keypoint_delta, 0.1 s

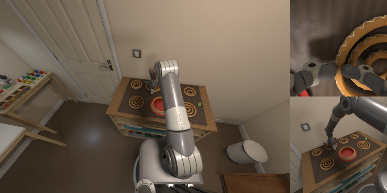R 85 832 717, 1 100 5, 17 -6 98, 6, tips 0 -15 158, 30 96 176, 0 14 161, -30 99 174. Base. Camera 871, 0 79 61, 100 0 0

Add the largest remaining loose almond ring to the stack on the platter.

R499488496503499515501498503t500510494m500483489r500496502 B500500500
